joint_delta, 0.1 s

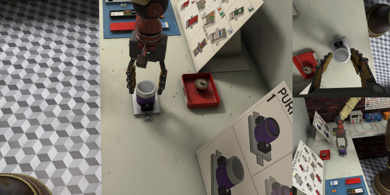R joints -17 33 50 55 0 42 -68, 659 194 73, -1 0 -100, -100 9 1, 69. Torso joints 380. Camera 685 -404 703, -3 66 -75, 100 7 2

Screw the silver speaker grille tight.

R501500499502503497372460
